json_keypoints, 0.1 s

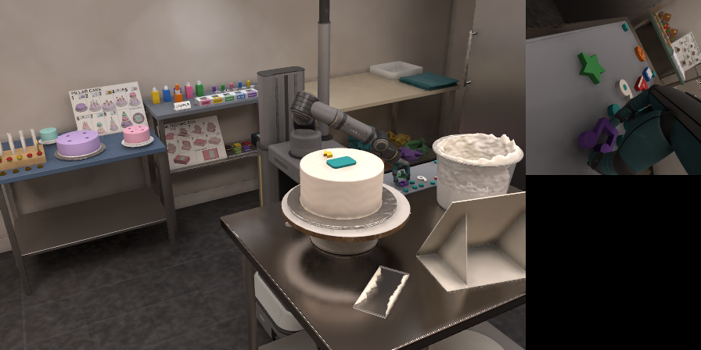R 402 237 24, 19 1 -98, -6 100 0, 22, tips 13 16 104, 12 63 105, 5 37 55. Base. Camera 1787 -978 895, -83 37 -42, 43 90 -4
{"arm": {"points": [378.9, 235.7, 142.0, 403.3, 216.3, 24.2, 400.8, 258.0, 24.2], "thumb": [12.8, 15.6, 104.1], "index": [12.4, 63.3, 105.2], "middle": [5.3, 36.7, 55.3]}, "base": [0.0, 0.0, 0.000]}

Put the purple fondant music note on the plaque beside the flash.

{"arm": {"points": [378.8, 236.2, 164.9, 402.7, 224.2, 47.1, 401.1, 251.1, 47.1], "thumb": [12.9, 26.1, 102.3], "index": [13.6, 53.3, 103.5], "middle": [5.3, 36.7, 53.8]}}
